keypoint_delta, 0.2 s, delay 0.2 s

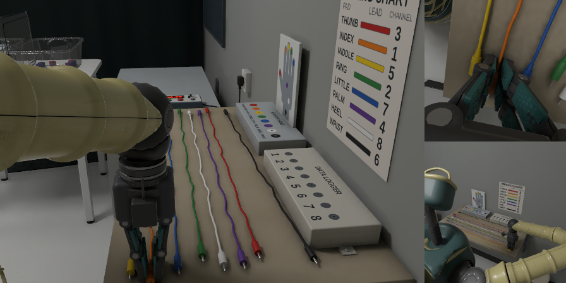R -94 402 498, 0 100 0, 99 0 12, 10. Base. Camera 1219, 0 38 92, 100 0 0

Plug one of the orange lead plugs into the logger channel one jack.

R496474500519501503499499498 B500500500
